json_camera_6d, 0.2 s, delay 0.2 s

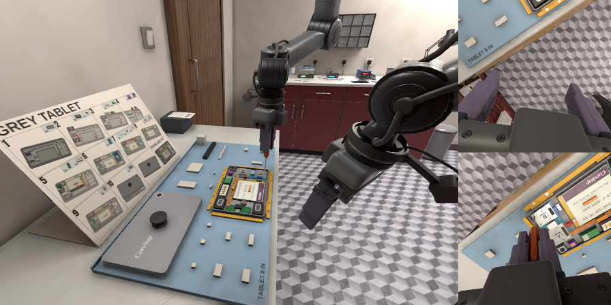R 113 -19 644, 1 88 48, -62 38 -69, 16. L 170 92 372, -15 74 65, 82 -28 50, 94. Base. Camera 395, -1 -88 -47
{"right": {"position": [0.113, -0.019, 0.644], "rotation": [0.788, 0.286, -0.545, -0.616, 0.382, -0.689], "gripper": 0.016}, "left": {"position": [0.170, 0.092, 0.372], "rotation": [-0.556, -0.607, 0.567, 0.818, -0.279, 0.504], "gripper": 0.094}, "base": [0.000, 0.000, 0.000]}

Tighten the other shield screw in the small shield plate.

{"right": {"position": [0.113, -0.017, 0.645], "rotation": [0.112, 0.466, -0.878, -0.994, 0.066, -0.091], "gripper": 0.014}, "left": {"position": [0.170, 0.092, 0.372], "rotation": [-0.556, -0.607, 0.567, 0.817, -0.278, 0.504], "gripper": 0.094}, "base": [0.000, 0.000, 0.000]}
